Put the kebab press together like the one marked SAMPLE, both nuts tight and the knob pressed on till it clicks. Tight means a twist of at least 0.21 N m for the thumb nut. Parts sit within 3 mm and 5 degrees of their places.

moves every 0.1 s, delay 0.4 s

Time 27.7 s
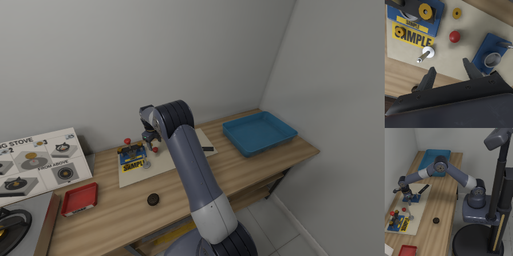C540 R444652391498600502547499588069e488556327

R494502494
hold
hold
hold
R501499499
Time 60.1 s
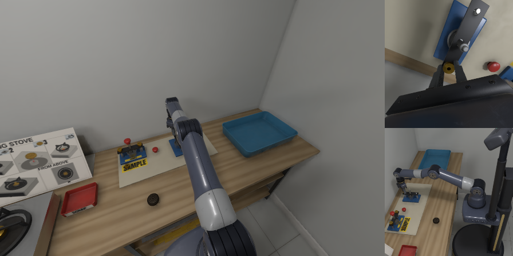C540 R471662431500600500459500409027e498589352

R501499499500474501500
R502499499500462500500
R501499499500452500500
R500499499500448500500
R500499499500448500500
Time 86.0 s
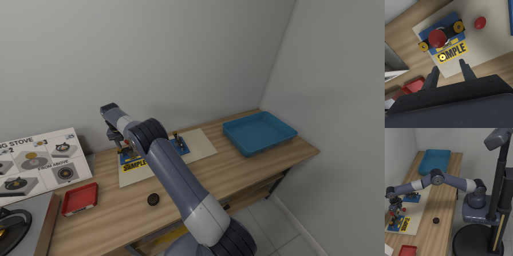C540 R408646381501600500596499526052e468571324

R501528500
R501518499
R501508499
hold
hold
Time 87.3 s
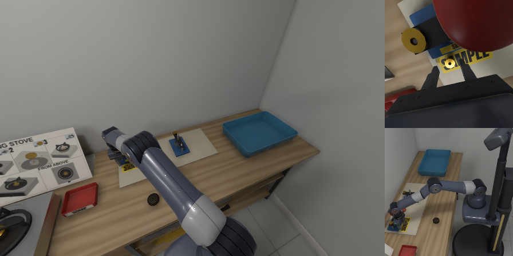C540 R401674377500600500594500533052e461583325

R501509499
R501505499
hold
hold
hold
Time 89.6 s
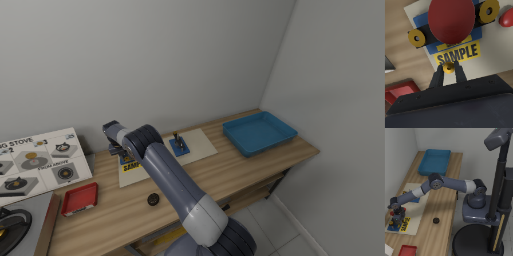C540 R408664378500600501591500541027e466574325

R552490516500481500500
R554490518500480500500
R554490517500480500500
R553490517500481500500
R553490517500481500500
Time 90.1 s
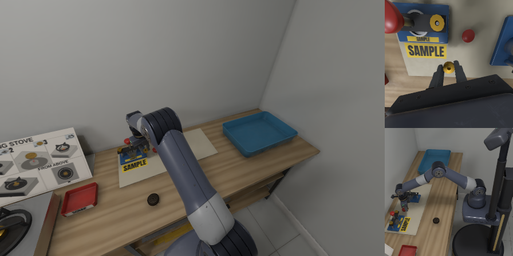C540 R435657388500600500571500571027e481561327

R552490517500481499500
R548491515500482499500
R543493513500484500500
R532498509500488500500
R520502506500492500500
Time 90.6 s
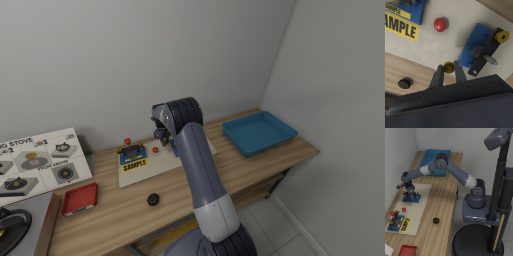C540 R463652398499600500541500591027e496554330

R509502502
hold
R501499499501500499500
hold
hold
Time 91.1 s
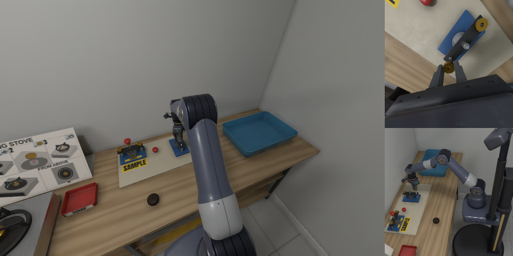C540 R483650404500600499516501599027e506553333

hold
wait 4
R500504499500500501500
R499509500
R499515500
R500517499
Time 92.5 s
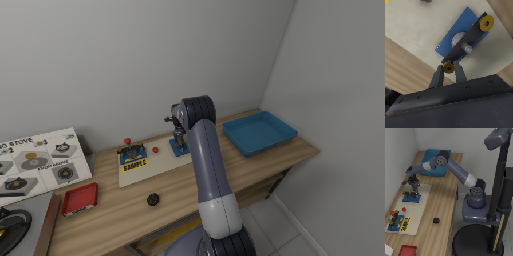C540 R483657405500600500515500599027e505555335

R501503499
hold
hold
R501500498499513500500
R501500498499528500500
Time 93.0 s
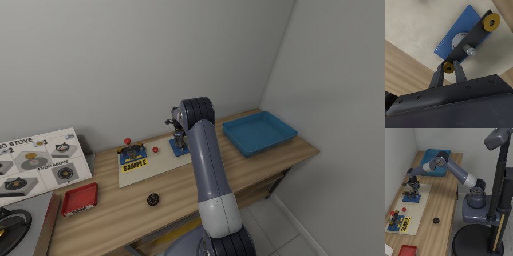C540 R483661405500600500515500599027e505557336

R501500498500541500500
R501500498500549500500
R501500498499553500500
R501500498499554500500
R501500498500553500500
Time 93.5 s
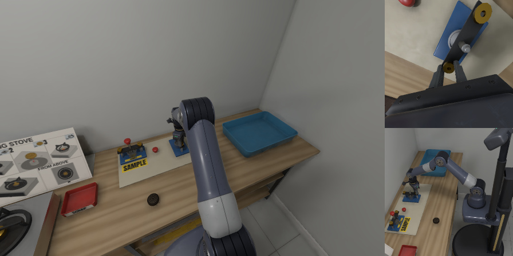C540 R483661405500600500541500591027e505557336

R501500498500554500500
R501500498499554500500
R501500498500554500500
R501500498500555500500
R500500498500554500500
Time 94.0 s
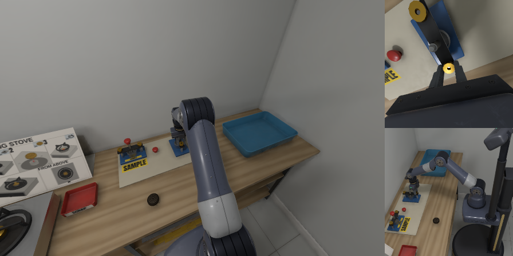C540 R483661405500600501599500517027e505557336

R500500498500553500500
R500500498500552500500
R500500498500554500500
R500500498500554500500
R500500498500553500500
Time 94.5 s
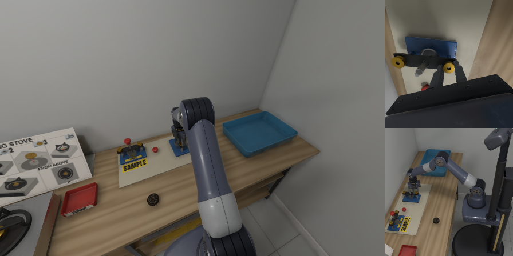C540 R483661405500600500568500426027e505557336

R500500498500554500500
R500500498500554500500
R500500498500552500500
R500500498500545500500
R500500498500535500500
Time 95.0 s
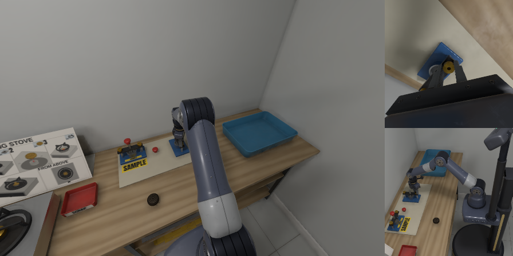C540 R483662405500600500475500403027e504557336

R500500498500519500500
R500500498500507500500
hold
hold
R501499499
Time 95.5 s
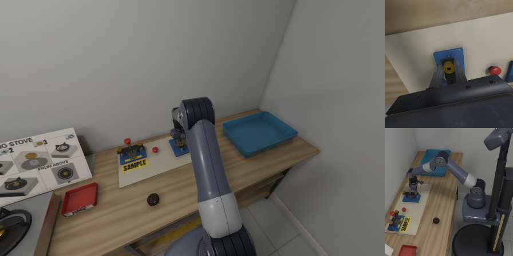C540 R483662405500600500413500451027e505557336

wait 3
R500499499500499500510
R500500499500496500507
R500500499500485500500
R500500500500472500500
R500499500500459500500
R501499499500449500500
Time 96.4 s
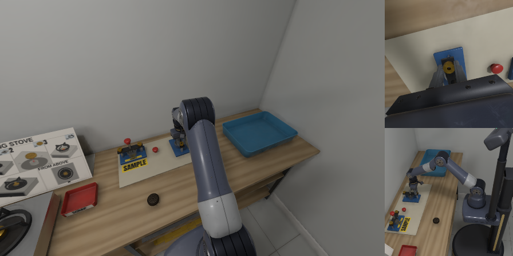C540 R483662405500600500412500453030e505557336

R501499499500446501500
R501499499500446501500
R501499499500445500500
R500499499500445500500
R500499499500444501500
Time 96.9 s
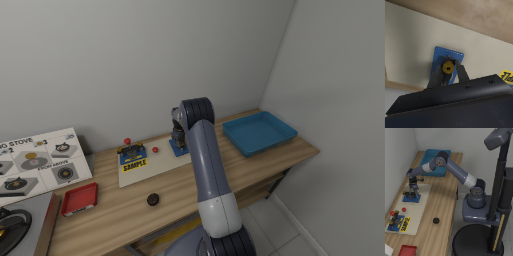C540 R483662405500600500454500411034e504558337

R501499499500446501500
R501499499500444500500
R501499499500445500500
R501499499500446500500
R501499499500445500500
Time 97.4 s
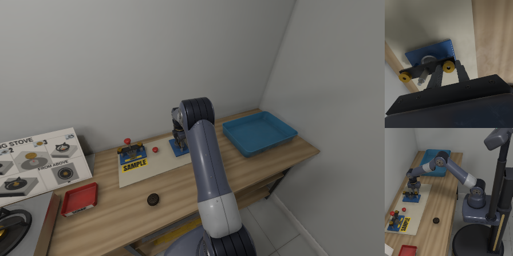C540 R483662405500600500552500415034e504558337

R500500499500445501500
R500500499500446501500
R501499499500445500500
R501499499500445500500
R501499500500446500500
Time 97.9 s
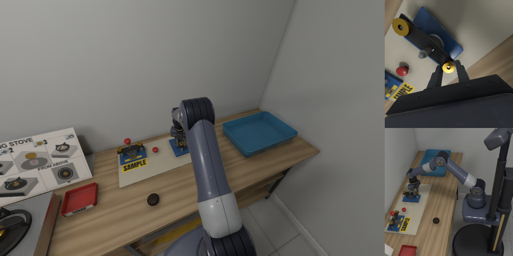C540 R483662405500600500600500502034e504557336

R501499500500445500500
R500499499500444501500
R500499498500445501500
R501499499501445500500
R501499499501444500500
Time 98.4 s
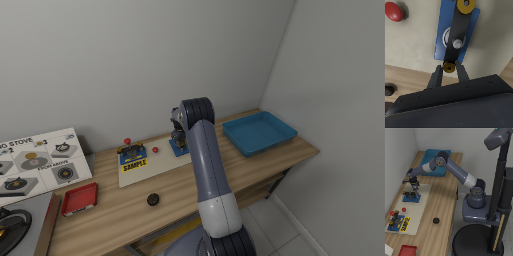C540 R483662405500600500550500587034e505558337

R501499499500445500500
R501499500500445500500
R501499500500446500500
R500499499500447501500
R500500499500455501500
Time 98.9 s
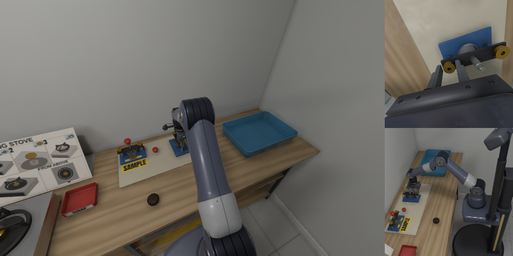C540 R483662405500600500451500587034e504557336

R501500499500465500500
R501499499500479500500
hold
hold
hold
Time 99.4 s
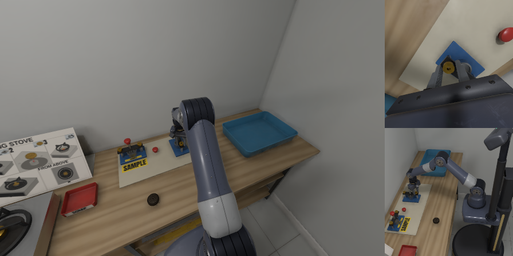C540 R483662405499600500400499508034e505558337

R501499499500501500483
R501499499500504500500
R501499499501514500500
R500499499501526500500
R500499499500539500500
R500499499500547500500
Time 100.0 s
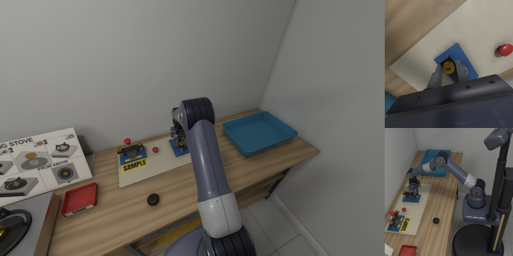C540 R483662405500600499400500490033e505558337

R501499499500551500500
R501499499500552500500
R501499499500552500500
R501499499500551500500
R501499499500551500500
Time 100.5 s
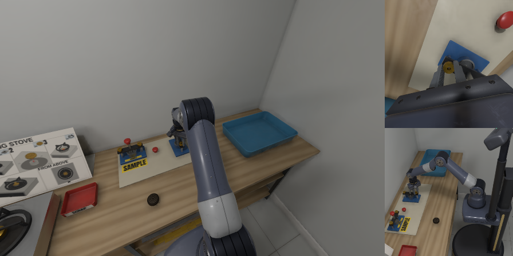C540 R483662405500600500410500544025e505557336

R501499498500552500500
R501499498500552500500
R501499498499552500500
R501499498499552500500
R501500498500552500500
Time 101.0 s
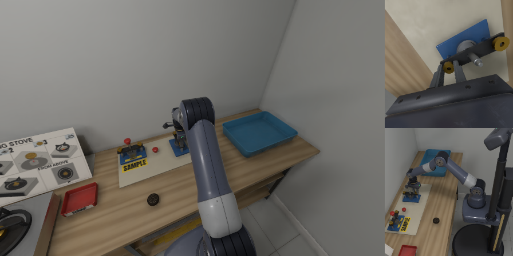C540 R483662405499600500485500599025e505557336

R501500498499551500500
R501500498499551500500
R501500498499552500500
R501500498499552500500
R500500497500551500500
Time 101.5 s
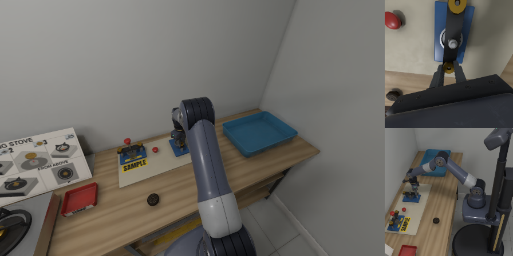C540 R483662405499600501574500567025e505557336

R500500497499551500500
R500500497499552500500
R500500498500552500500
R500500498499551500500
R500500498499551500500
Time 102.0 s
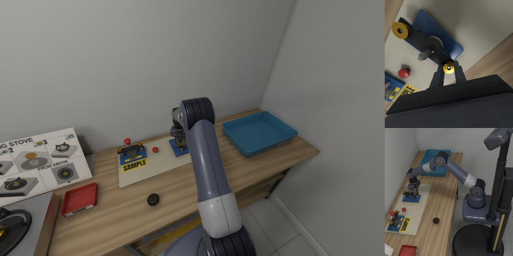C540 R483662405500600501598501478025e505557336

R500500498500552500500
R500500498500552500500
R500500498500552500500
R500500498500551500500
R500500498500552500500
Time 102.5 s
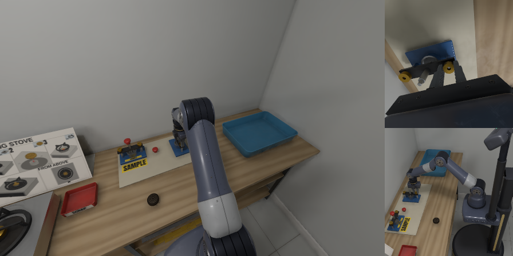C540 R483662405500600500537500407025e504558337

R500500499500551500500
R500500499500544500500
R500500499500534500500
R500500499500518500500
R500500499500506500500
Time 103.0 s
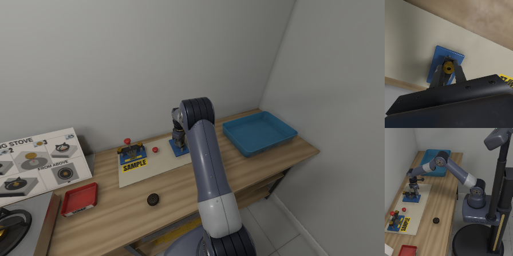C540 R483662405500600500445500417025e504557336

hold
hold
R500500499500499500510
R500500499500497500509
R500499499500486500500
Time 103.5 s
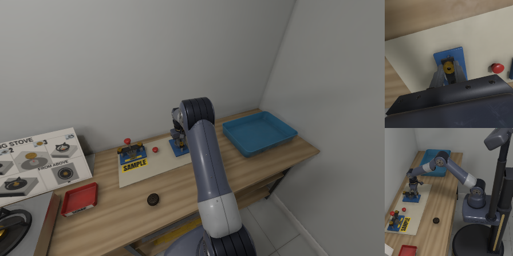C540 R483662405500600500411500454025e504558337

R501499499500474500500
R501499499500461500500
R501499499500453500500
R501499499500449501500
R501499500500448501500
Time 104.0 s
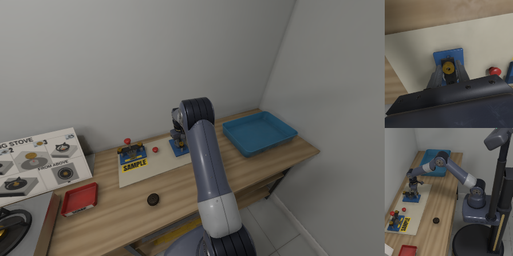C540 R483662405500600500419500442034e504558337

R501499500500449500500
R500499499500450500500
R500499499500449500500
R501499499500449500500
R501499499500448501500
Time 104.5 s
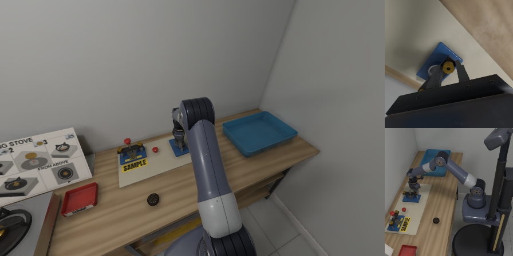C540 R483662405500600500494500400034e505558337

R501499499500448501500
R501499499500449500500
R500499499500448500500
R500499499500449500500
R501499499500448500500
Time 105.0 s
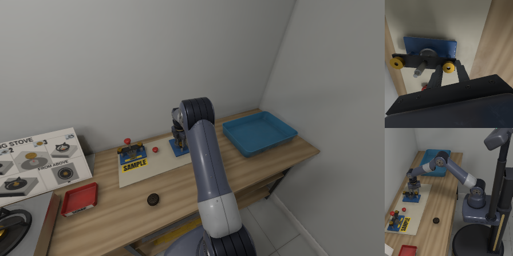C540 R483662405499600500578500438034e505558337

R501499499500448500500
R501499499500449500500
R501499499500449500500
R500499499500449501500
R500500500500449501500
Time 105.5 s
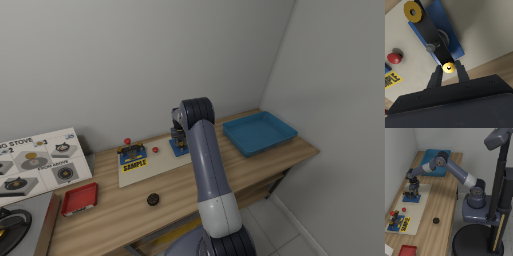C540 R483662405500600500595500530034e504558337

R501500500500448500500
R501499499500449500500
R501499499500450500500
R501499499500449500500
R500499499500448500500
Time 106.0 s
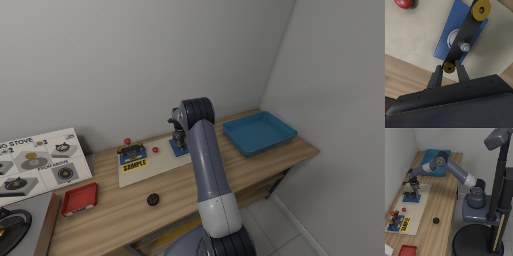C540 R483662405499600500529500596034e505558337

R500499499500449501500
R501499499500450501500
R501499499501457500500
R501499499501466500500
R501499499500481500500
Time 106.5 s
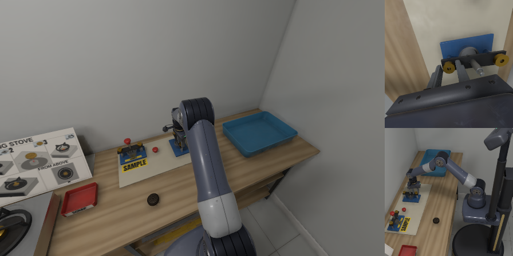C540 R483662405500600500439500579034e504558337

hold
hold
R500499499500501500483
R500499499500503500500
R500499499500514500500
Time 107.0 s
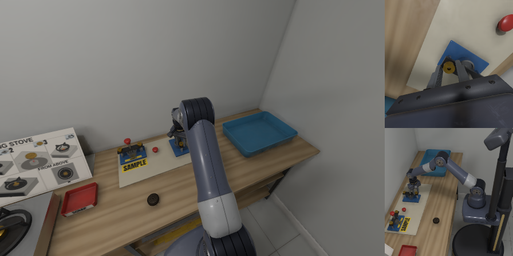C540 R483662405500600500405500531034e504558337

R501500499500526500500
R501500499500539500500
R501500499500547500500
R501500499500551500500
R501500499500551500500
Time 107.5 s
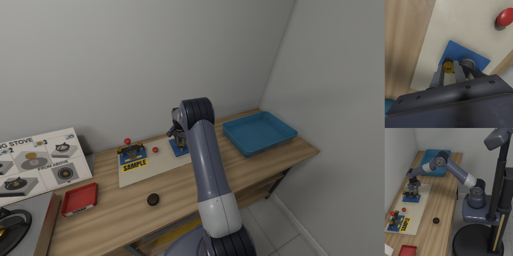C540 R483662405500600500410500544025e504558337

R501500499500551500500
R501500499500552500500
R501500498500552499500
R501500498500552499500
R501500498500552500500
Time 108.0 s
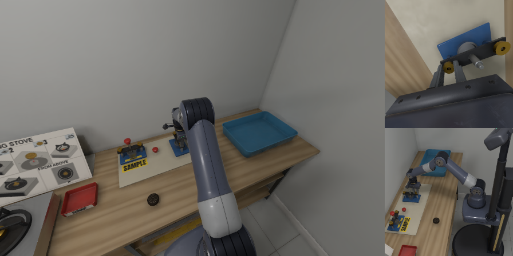C540 R483662405499600500477500597025e505558337

R501500498500551500500
R501500498500551500500
R501500498500552500500
R501500498500551500500
R501500498499550500500
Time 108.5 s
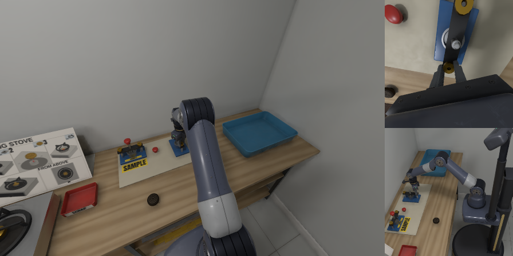C540 R483662405499600500568500574025e505558337

R500500498499550500500
R500500498499551500500
R500500498499551500500
R500500498499550500500
R500500498499551500500
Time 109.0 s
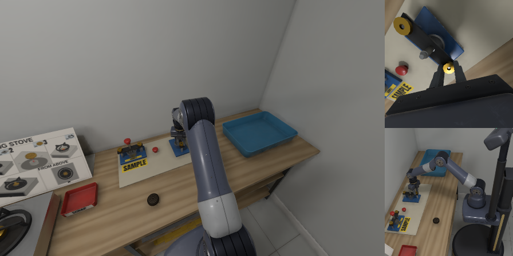C540 R483662405499600500599501486025e505558337

R500500498499552500500
R500500498499551500500
R500500498499551500500
R500500498499551500500
R500500498499552500500
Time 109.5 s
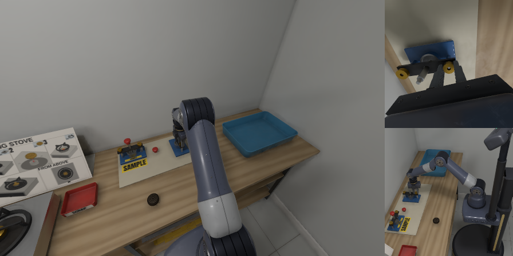C540 R483662405499600500545501411025e505558337

R500500498499551500500
R500500499499550500500
R500500499500543500500
R500500499500533500500
R500500499500518500500
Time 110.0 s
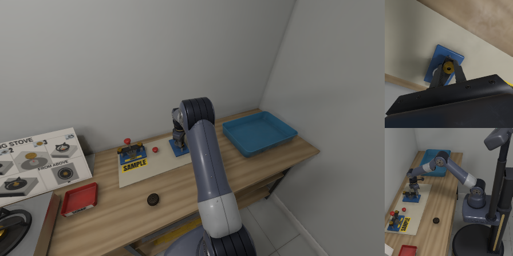C540 R483662405500600500452500412025e505558337

hold
hold
R500500499500499500510
R500500499500496500509
R500500499500486500500
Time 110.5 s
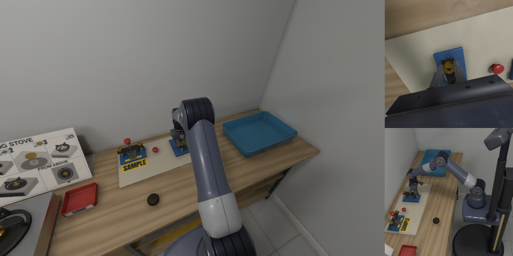C540 R483662405500600500411500454025e504558337

R501499500500474500500
R501498500500461500500
R501499499500453501500
R500499499500450501500
R501499499500449500500
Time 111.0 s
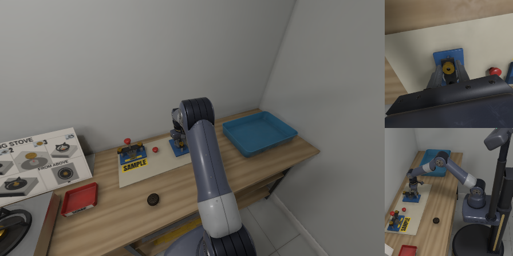C540 R483663405500600500418500442034e504558337

R501499499500448500500
R501499499500450500500
R500499499500449501500
R500499499500449501500
R501499500500449500500
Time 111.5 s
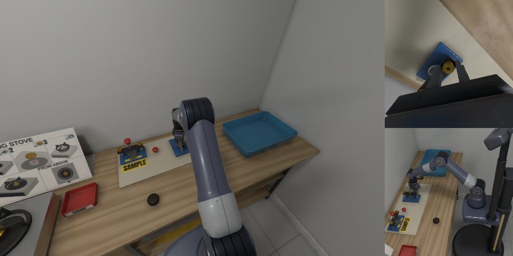C540 R483663405500600500494500400034e504558337

R501499500500448500500
R501499499500449500500
R501499499500449500500
R500499499500449501500
R500500499500449501500
